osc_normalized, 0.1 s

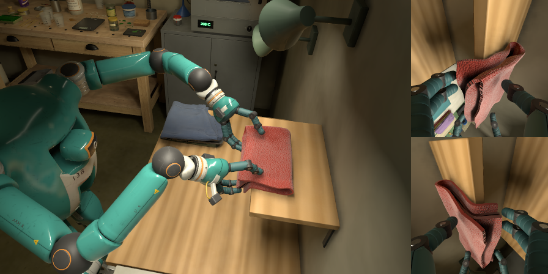R 683 -80 1175, 75 41 -51, -56 0 -83, 70, tips 0 -44 146, 12 43 147, -12 43 147. L 679 83 1175, 76 -40 -52, 57 0 82, 69, tips 0 44 145, 12 -43 146, -12 -43 146. Base. Camera 662 -616 1783, -13 74 -66, 98 19 3

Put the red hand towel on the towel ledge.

[0.000, 0.000, -0.016, 0.000, 0.000, 0.000, -0.12, 0.000, 0.000, 0.000, 0.000, 0.000, 0.000, 0.000, 0.000, 0.000, 0.000, 0.001, -0.019, 0.000, 0.000, 0.000, -0.11, 0.000, 0.000, 0.000, 0.000, 0.000, 0.000, 0.000, 0.000, 0.000, 0.000, 0.000, 0.000]
